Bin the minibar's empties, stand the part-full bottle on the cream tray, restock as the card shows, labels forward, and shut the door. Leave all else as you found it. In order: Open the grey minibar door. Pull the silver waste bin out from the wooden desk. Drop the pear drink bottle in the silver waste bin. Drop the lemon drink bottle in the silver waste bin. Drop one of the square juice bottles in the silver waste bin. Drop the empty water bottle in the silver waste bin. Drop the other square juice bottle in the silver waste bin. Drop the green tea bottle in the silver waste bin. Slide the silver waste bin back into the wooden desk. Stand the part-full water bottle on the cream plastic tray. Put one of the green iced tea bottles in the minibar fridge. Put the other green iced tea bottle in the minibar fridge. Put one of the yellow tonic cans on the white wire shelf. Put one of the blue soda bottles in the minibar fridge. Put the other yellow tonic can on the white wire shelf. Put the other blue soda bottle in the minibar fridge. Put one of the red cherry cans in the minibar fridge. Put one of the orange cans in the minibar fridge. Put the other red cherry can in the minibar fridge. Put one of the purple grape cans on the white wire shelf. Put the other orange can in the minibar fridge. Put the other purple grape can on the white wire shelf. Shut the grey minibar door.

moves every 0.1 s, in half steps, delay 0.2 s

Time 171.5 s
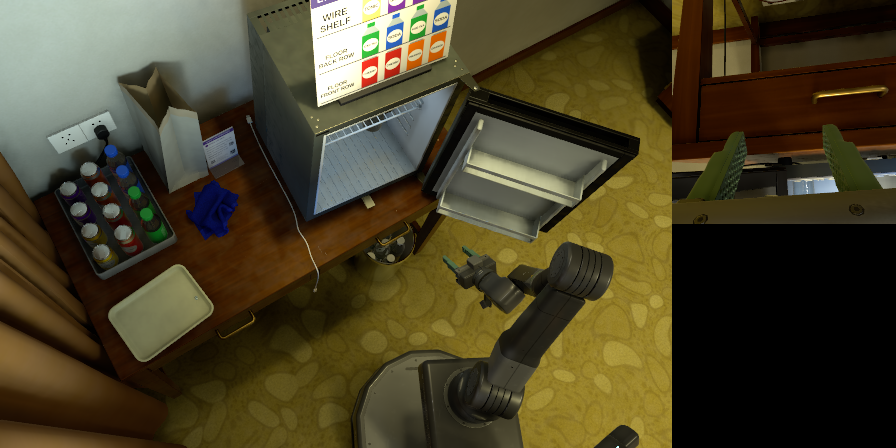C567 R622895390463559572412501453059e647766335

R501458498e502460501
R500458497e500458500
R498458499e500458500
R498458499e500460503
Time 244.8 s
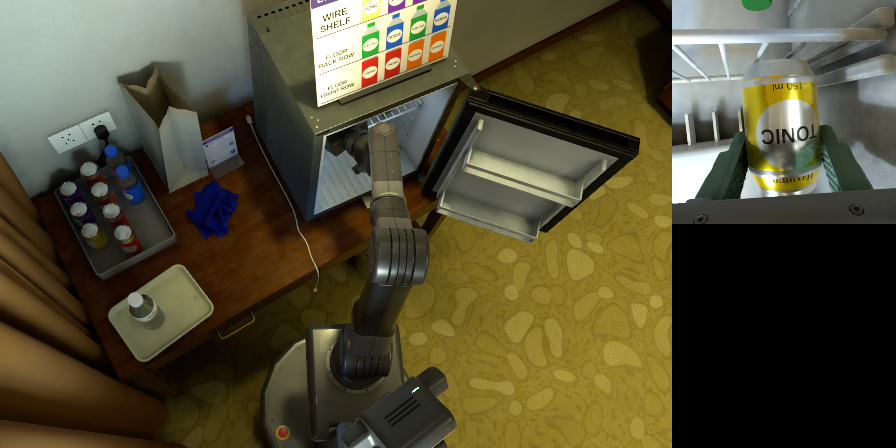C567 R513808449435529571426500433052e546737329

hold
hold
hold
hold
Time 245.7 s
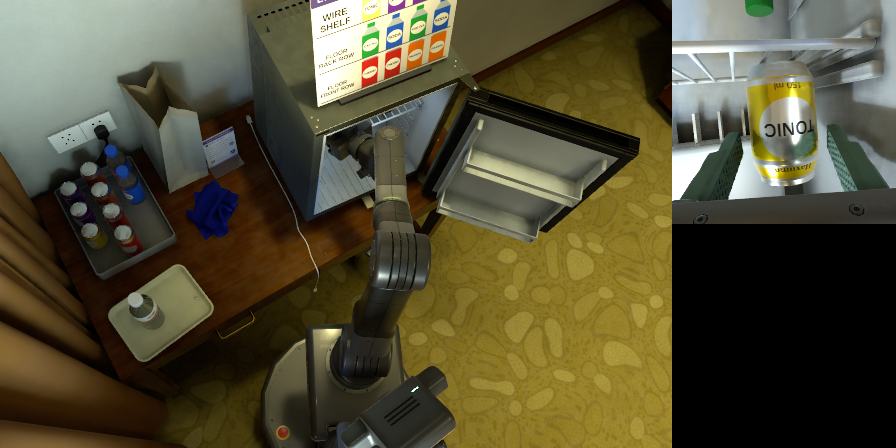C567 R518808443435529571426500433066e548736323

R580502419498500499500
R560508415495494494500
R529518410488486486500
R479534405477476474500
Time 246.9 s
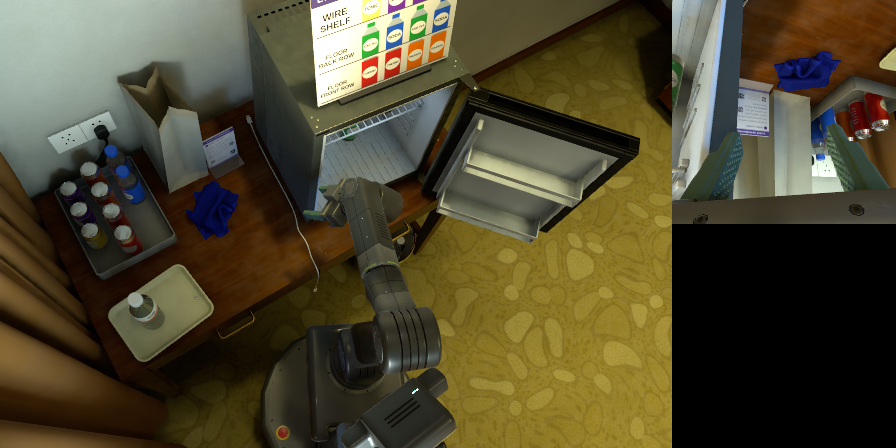C567 R506825392444577530452500412066e550735294

R372512517496520495500
R369510525497524498500
R370510528497526498500
R369508529498526499500
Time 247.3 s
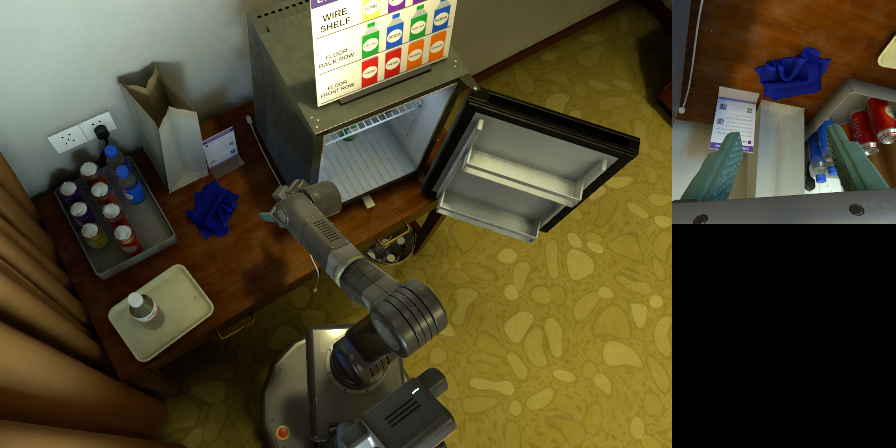C567 R479829394455583533442500418066e545735307

R370508531499528502500
R373508530499528502500
R375510531498528499500
R375510531498526499500
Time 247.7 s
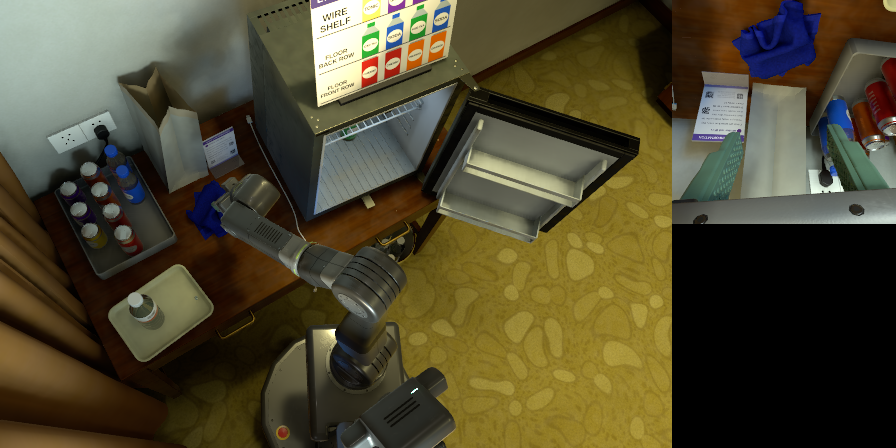C567 R451830400463584540427500431066e525737320

R375508531497526500500
R376506530497528500500
R376508530497528500500
R376508530498526499500
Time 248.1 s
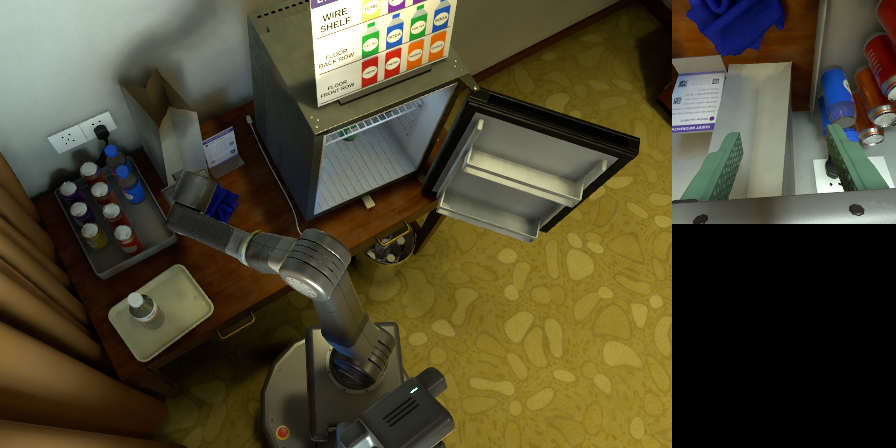C567 R423832407473585544415500447066e501747329

R377508528498524499500
R395520531499520502500
R421534532499516502500
R455540532
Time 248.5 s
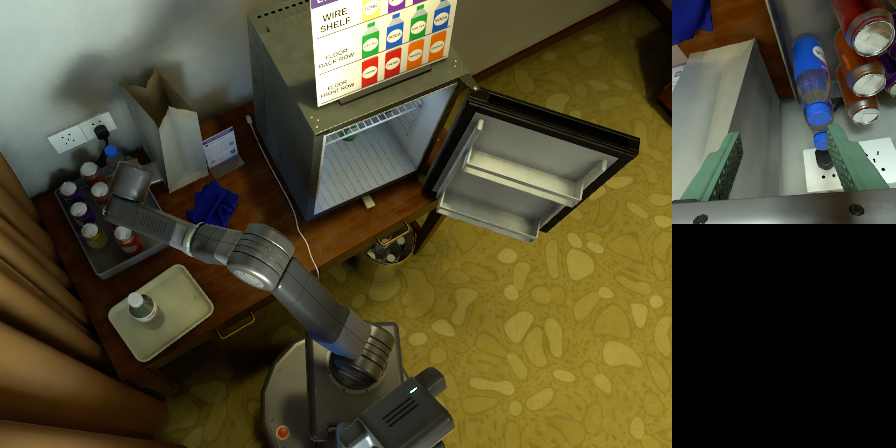C567 R395835413483587547406501465066e477765337

R480542528502502501500
R497526518
R500510507
hold
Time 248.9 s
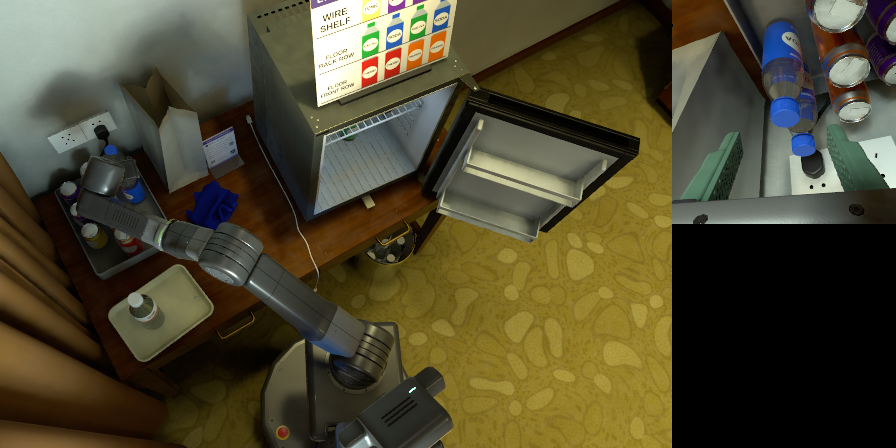C567 R387844420486587548404501470066e470774341

hold
R502496497
hold
hold
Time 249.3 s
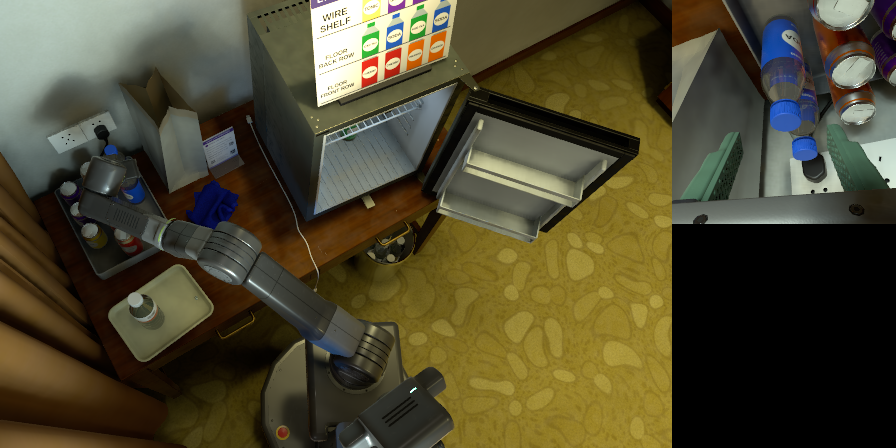C567 R386845420485587548405500470066e469775341

R504496498
hold
hold
hold
R498516506500500500482
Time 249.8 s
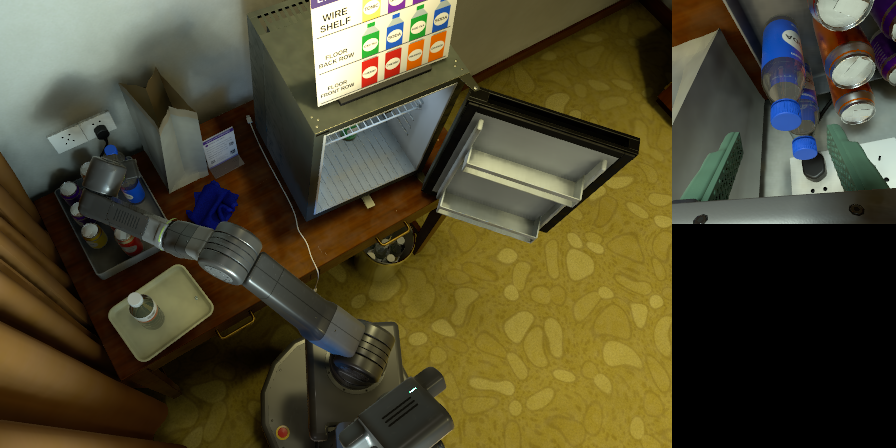C567 R386844420485586548405500470066e470774341

R494536515
R491546523
R493546524499500502500
R495540521
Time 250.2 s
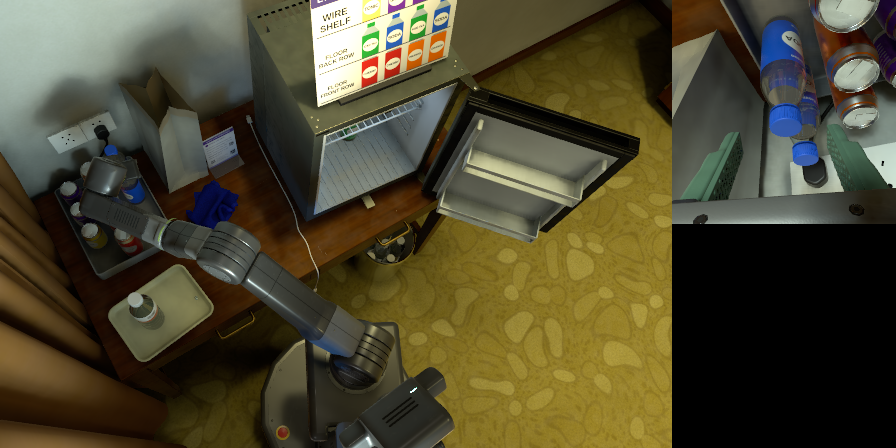C567 R385850422485587548405500470048e467779344

R498528516
R500514507
hold
R501498498
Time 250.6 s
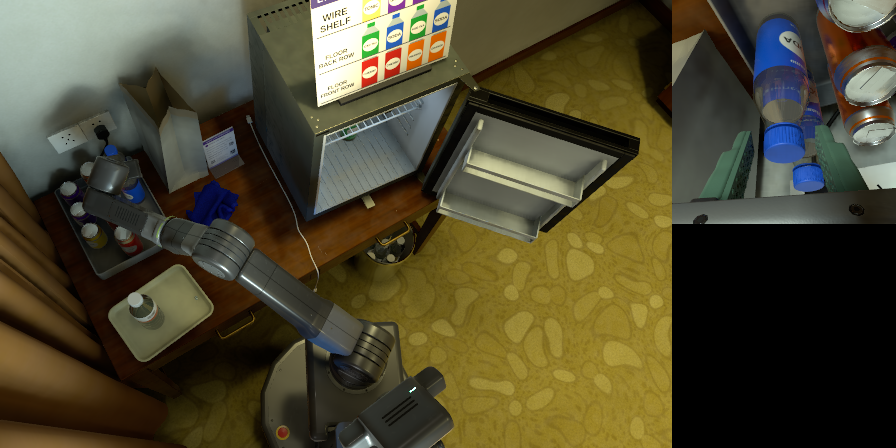C567 R384858427485587547405500470048e465783347

hold
hold
hold
R503496500500500500475
hold
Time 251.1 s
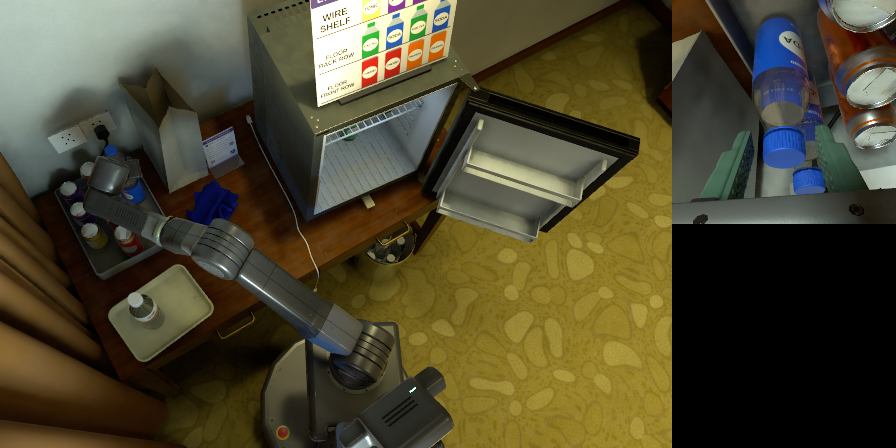C567 R384858427485587547405500470048e465784347

hold
R502498497
hold
hold
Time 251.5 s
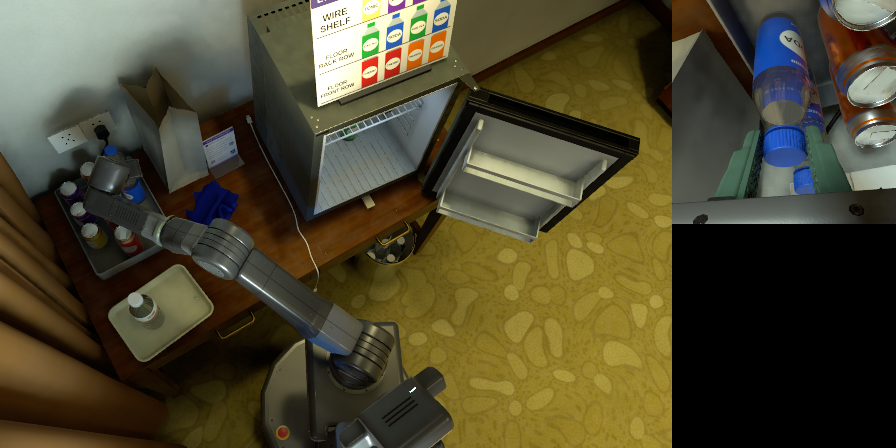C567 R384858427485587547405500470030e465784347

R501498498500500500493
hold
hold
hold
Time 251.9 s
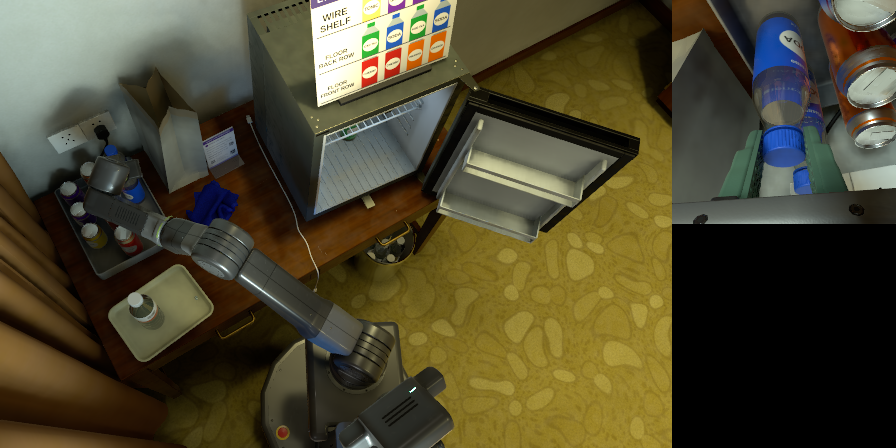C567 R384858427485587548405500470030e465784347

hold
hold
R503500500
hold
hold
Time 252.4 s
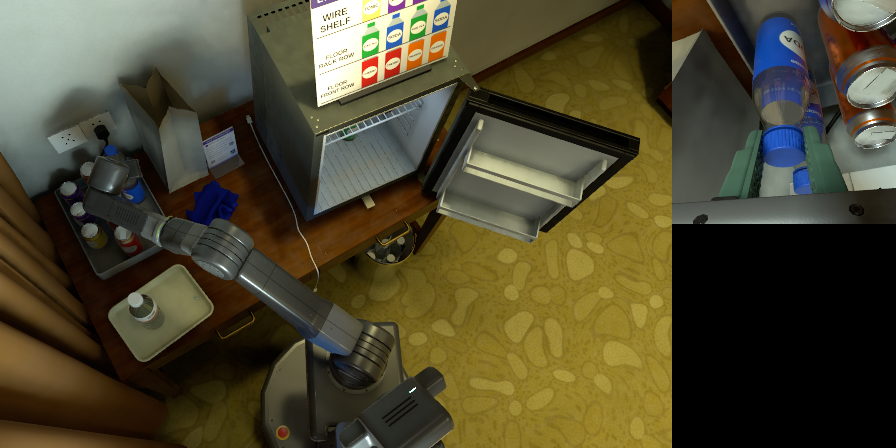C567 R384858427485587547405500470030e465784347

R501478498
R502454497
R505426496
R512416486502496501500
R533430464502484501500
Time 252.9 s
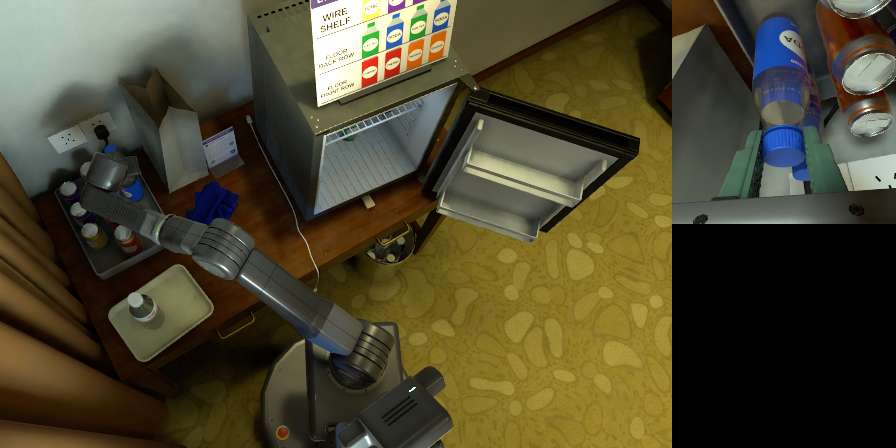C567 R384850427485587547405500470030e466781346

R556448439502472501500
R575460418500462500500
R586464407498458499500
R596470409498456499500
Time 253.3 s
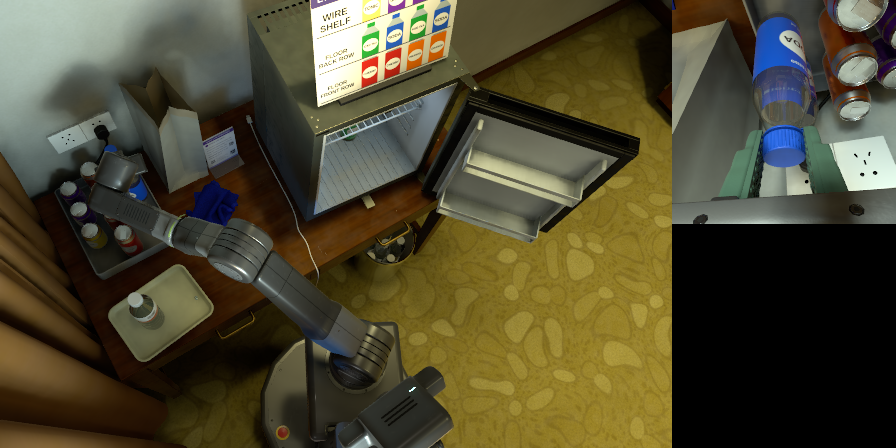C567 R394838415476586544412500452030e481762337

R606476420500458500500
R615482435501460498500
R621488446500460497500
R626492457498462499500
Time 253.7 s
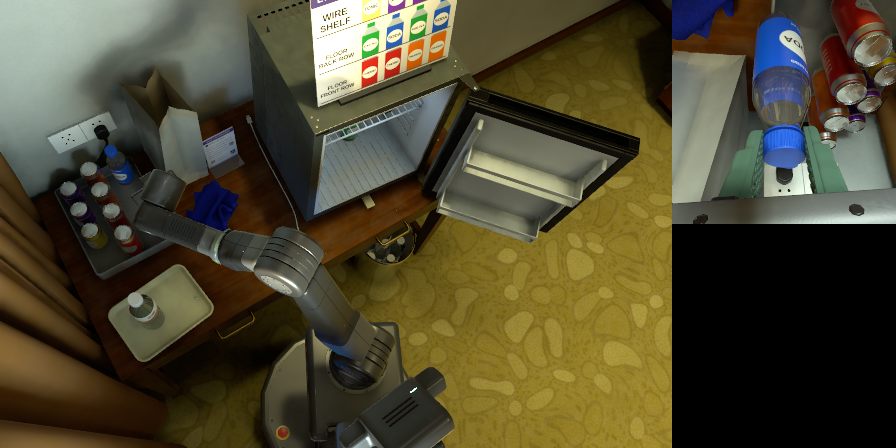C567 R417833398463586535432500427030e505745326

R629496467500464500500
R632498473500466500500
R633500479501466498500
R632502483501468498500
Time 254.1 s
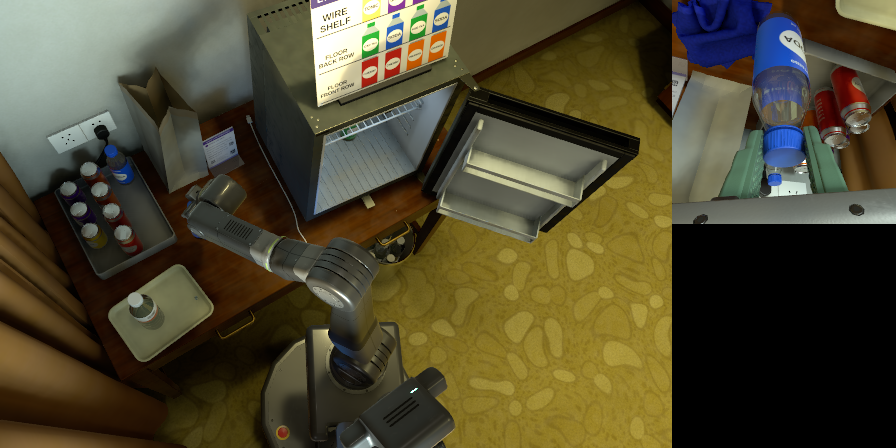C567 R444833390455586523454500411030e527737318

R632504483498468499500
R632504486498468499500
R633506489500468500500
R633510496500468500500
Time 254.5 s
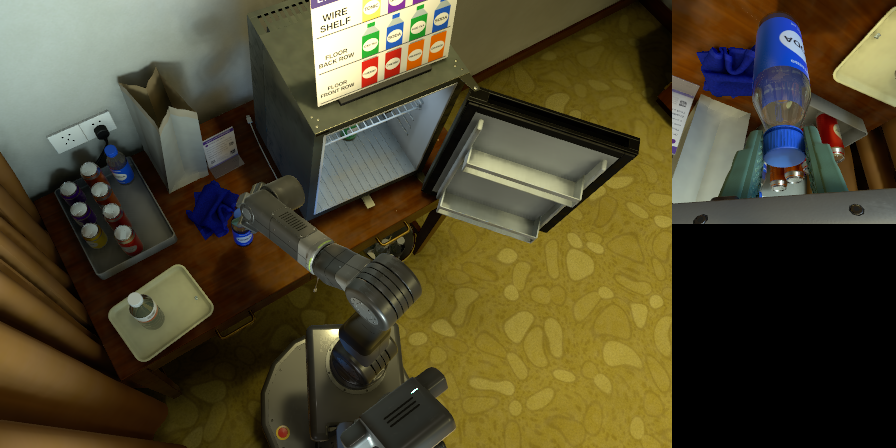C567 R473834386451586512477500403030e542735310

R633514503500470500500
R630522517500472500500
R627530529500472497500
R618540545500476497500
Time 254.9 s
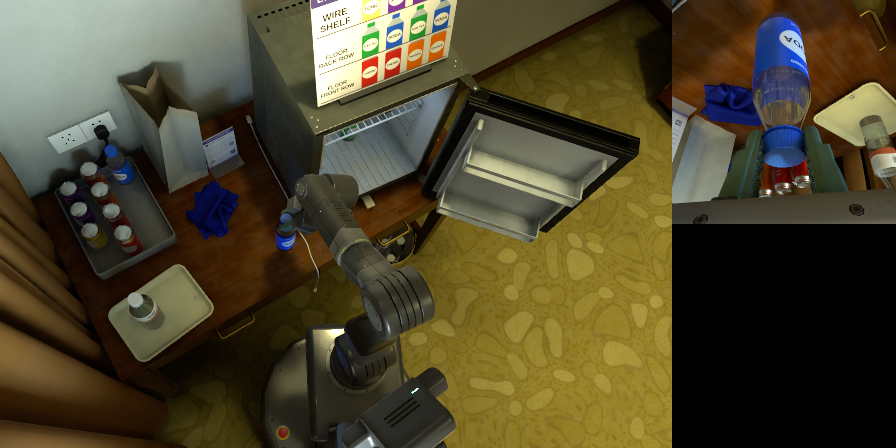C567 R501837386449586501499501400030e544735309

R612546557500480500500
R604550564500482500500
R596552566498484499500
R572550551498488499500
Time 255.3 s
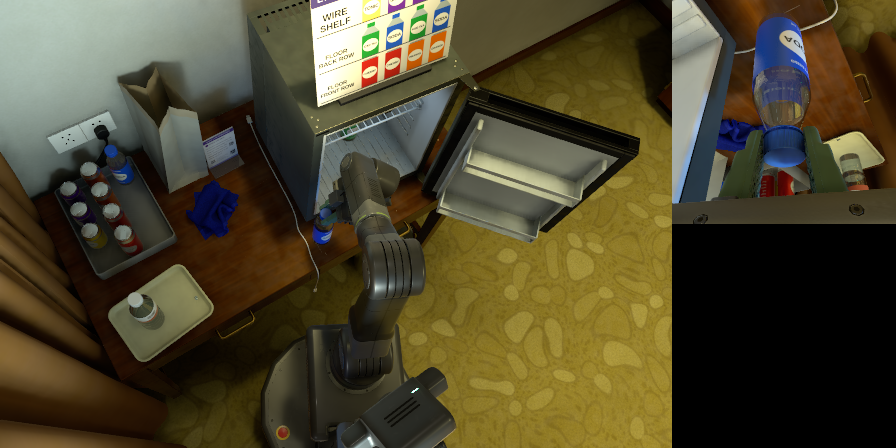C567 R525847397450586493515501401030e544737329

R546546532
R521536515501498498500
R507524505
R502510501
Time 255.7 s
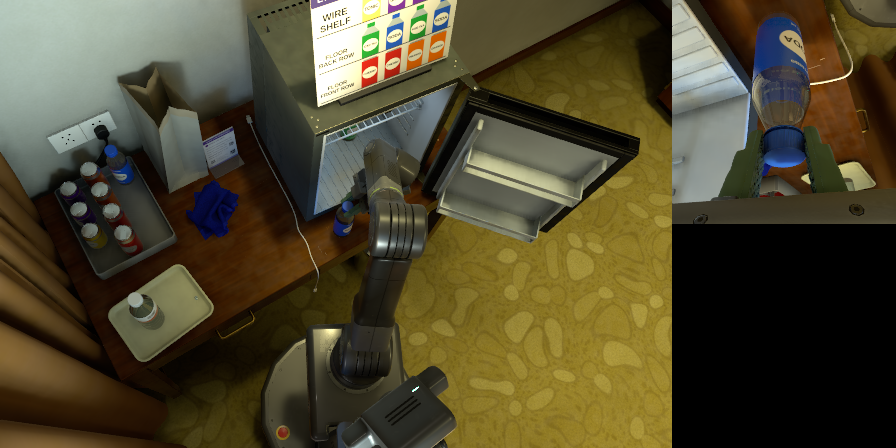C567 R536857405451587490521500402030e548742345

R500502500
hold
R501500498500500500500
hold
R501498498
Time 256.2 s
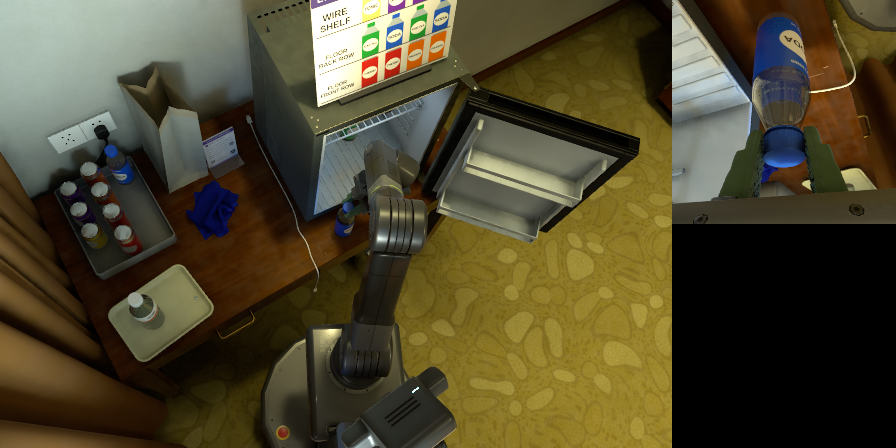C567 R536859405451587490521500402030e548742346

hold
hold
hold
hold
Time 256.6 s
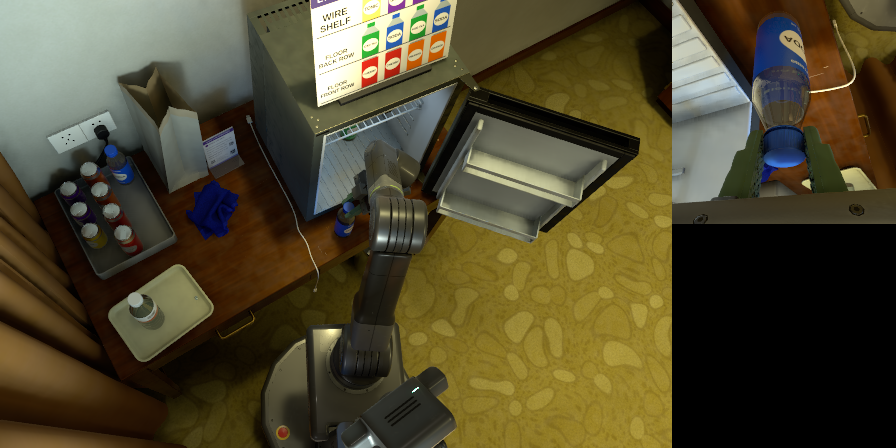C567 R536859405451587490521500402030e548742346

hold
hold
hold
R501498498500500500535
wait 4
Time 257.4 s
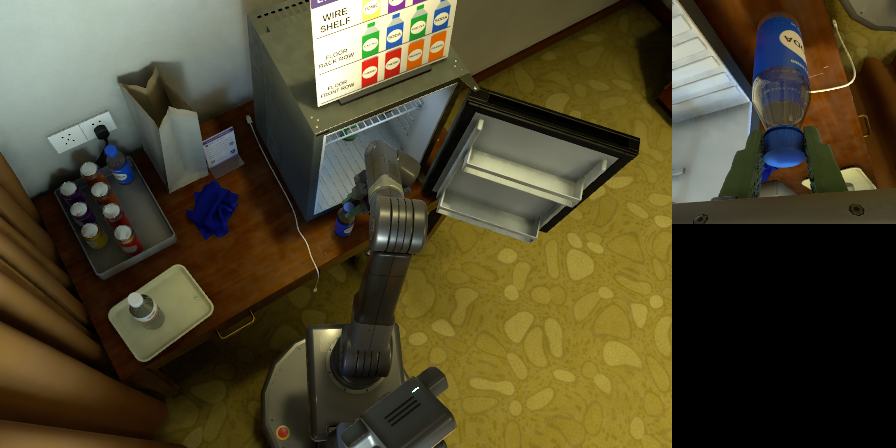C567 R536859405451586490521500402030e548742346

R498500499
hold
hold
hold
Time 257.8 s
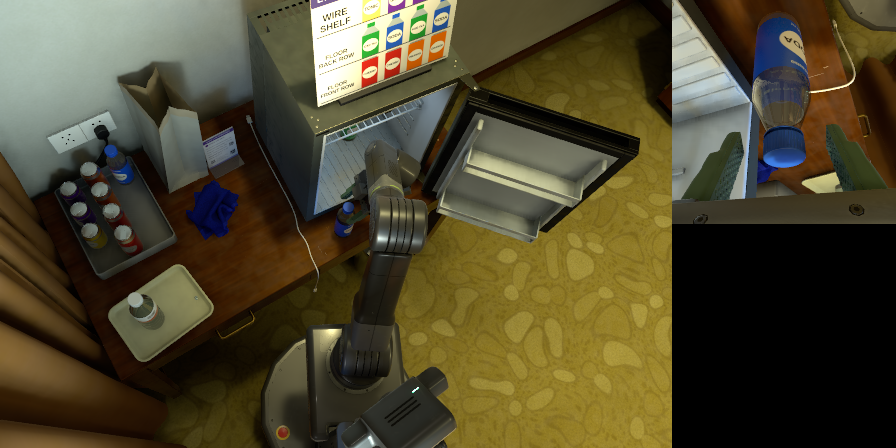C567 R536859405451587490521500402065e548742346

hold
hold
R497500498
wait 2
R501498498499502502500
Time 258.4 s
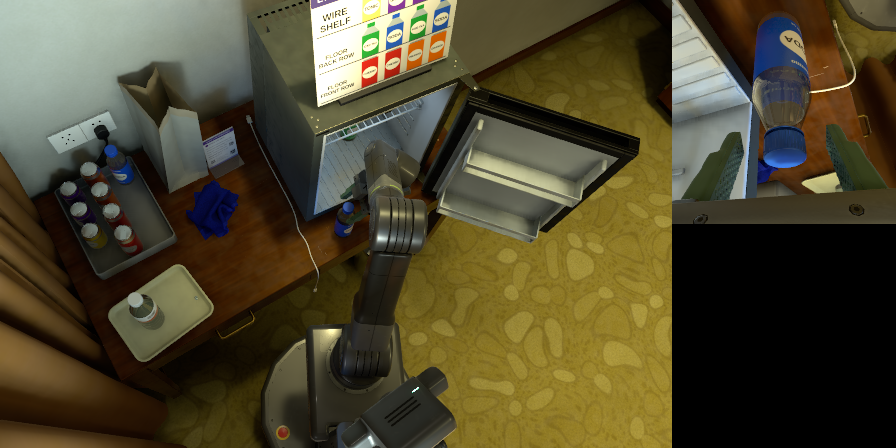C567 R536859405451587490521500402065e548742346

R498500499499508512500
R496500499498518523500
R494500501496528537500
R493498503496536547500
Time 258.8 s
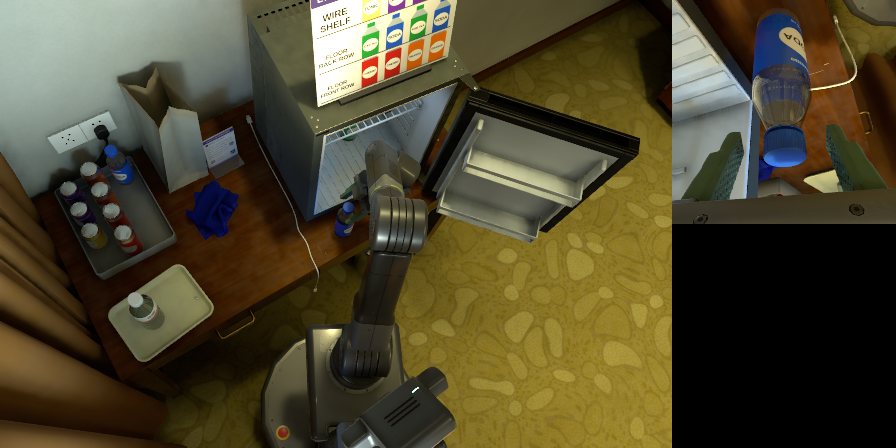C567 R536859405446583491517501401065e550743347

R493504503500544552500
R495510504506548551500
R497522508509552546500
R499534509511556537500
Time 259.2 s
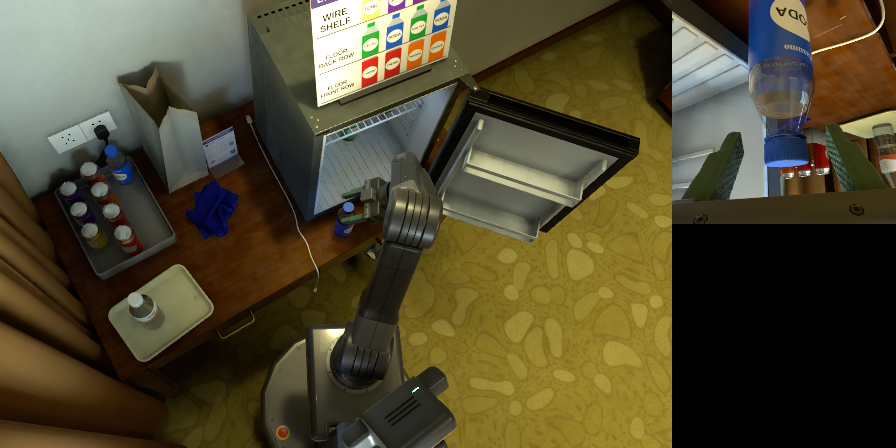C567 R534860406421560510487500401065e560747353

R501550506509558526500
R504558505508556516500
R504550505506546509500
R503536502503532502500
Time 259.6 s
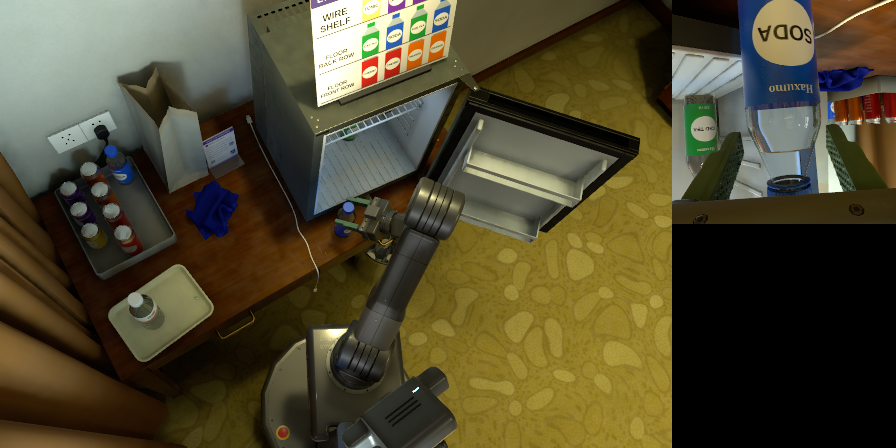C567 R534869407421538548448500415065e573755364

R500518500502516501500
R500506497
hold
hold
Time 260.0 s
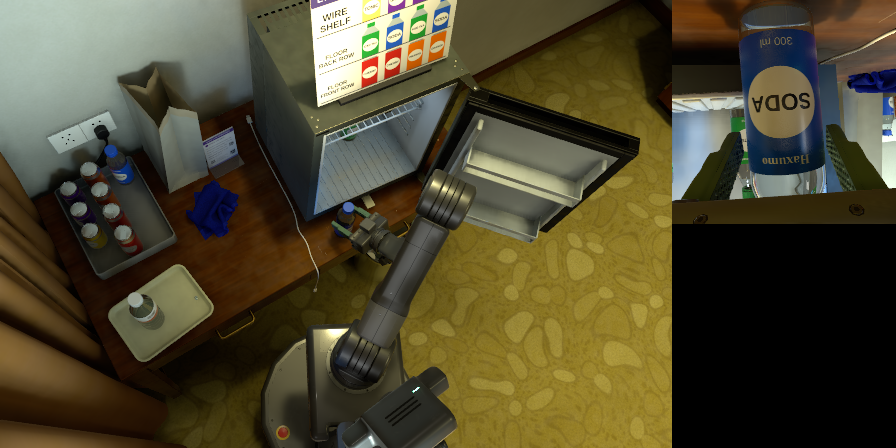C567 R535876408431534564432500427065e577761369

hold
hold
R497498500
hold
R496498499
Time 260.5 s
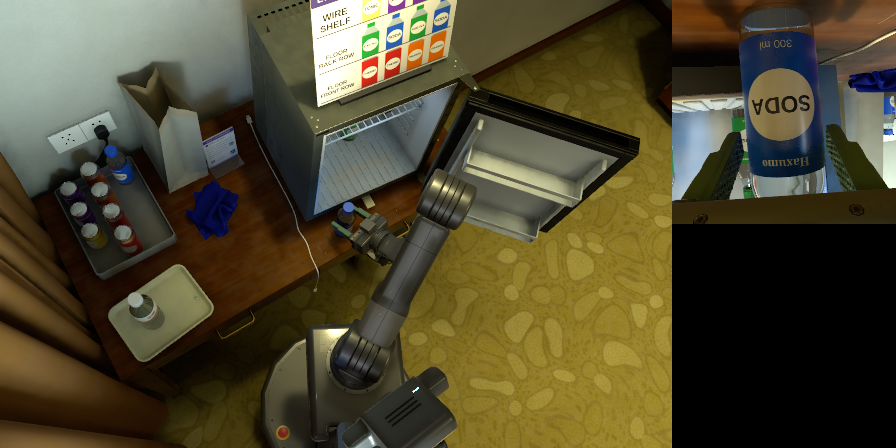C567 R535875408431534564432500427065e577761369

hold
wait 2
R501498498500500500483
hold
hold
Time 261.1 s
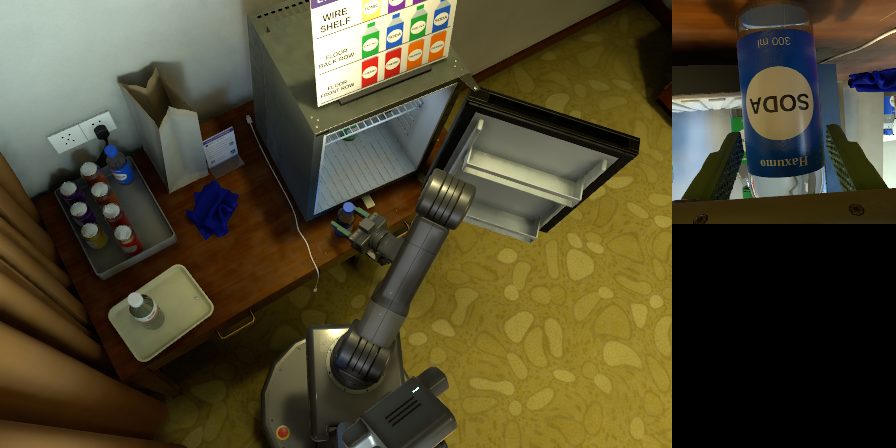C567 R534875408431534564432500427065e577761369

R498500499
hold
hold
hold
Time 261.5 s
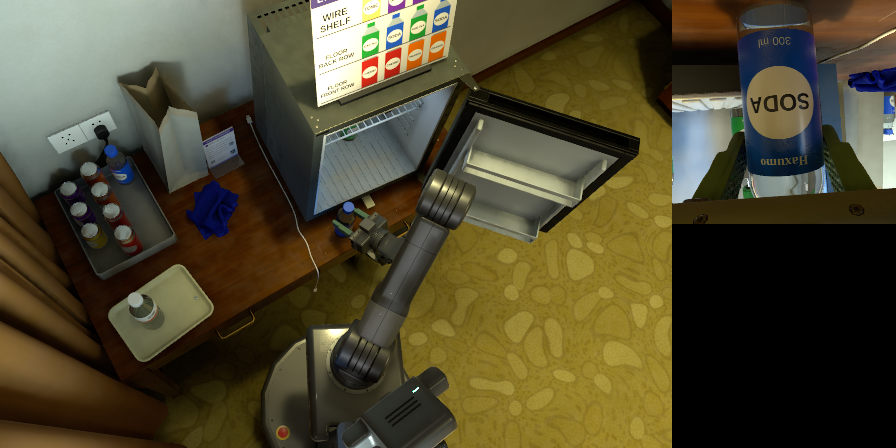C567 R535875408431534564432500427051e577761369

R498500499500500500496
hold
hold
R498476499
R502454501500502500500
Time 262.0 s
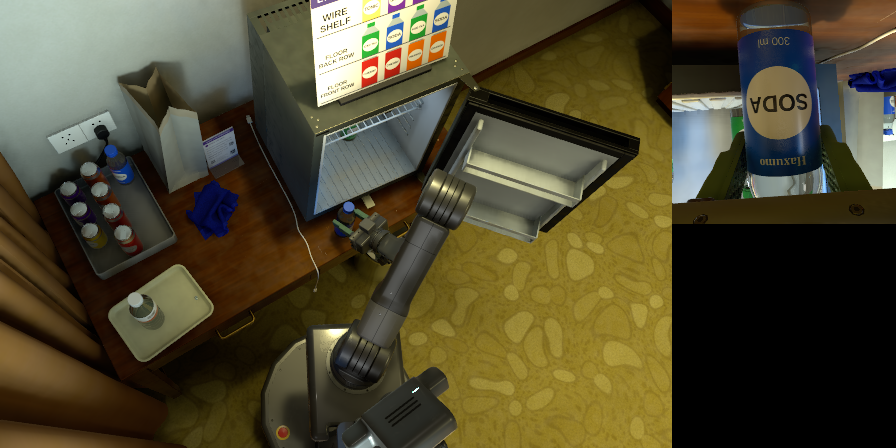C567 R534875408431534564432500427051e577761369

R512446514501510498500
R527448531502520501500
R545454551502532501500
R555460561500542500500
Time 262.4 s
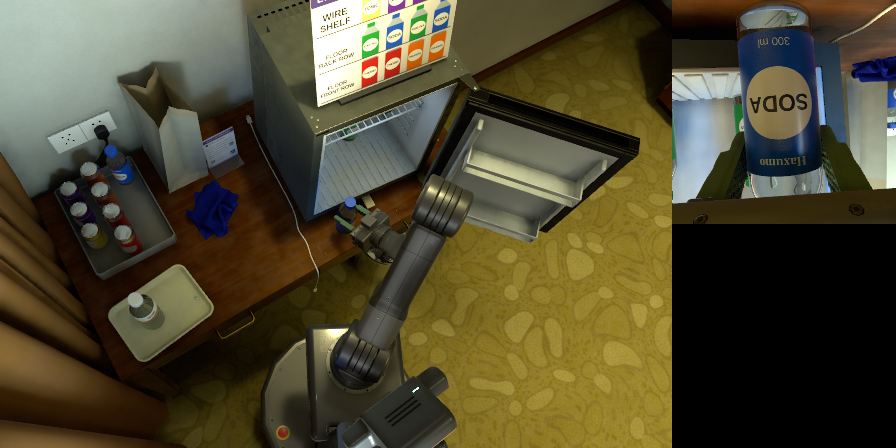C567 R536867411435535567428500430051e572752358

R548470554500536500500
R532478538502526501500
R518488520
R505494503500504500500
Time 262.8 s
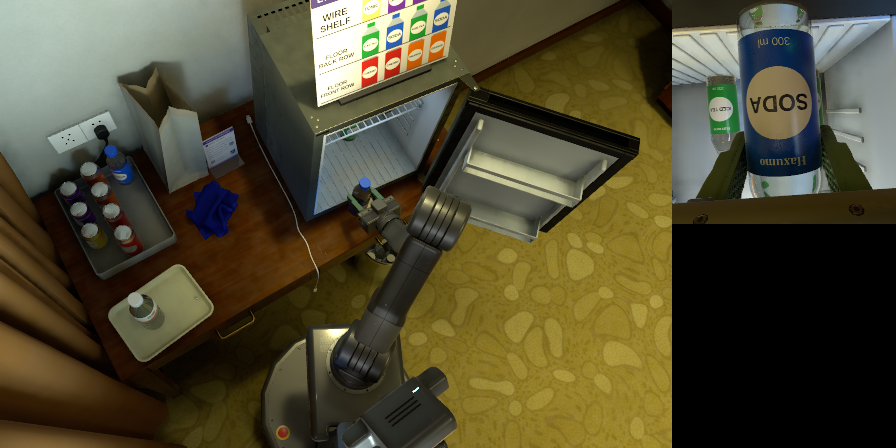C567 R547859422454534582413500451051e568747352

R501498498
hold
hold
hold
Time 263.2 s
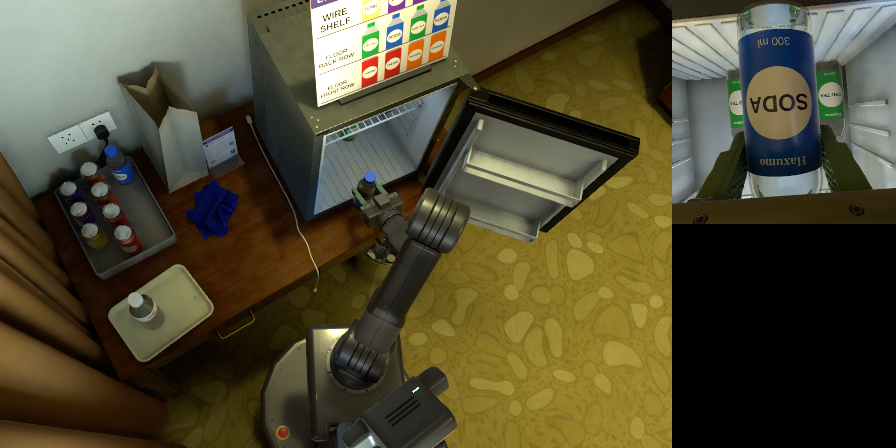C567 R548859424457534583411500454051e568747351

hold
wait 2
R485500524
R472500554501500498500
R456500579
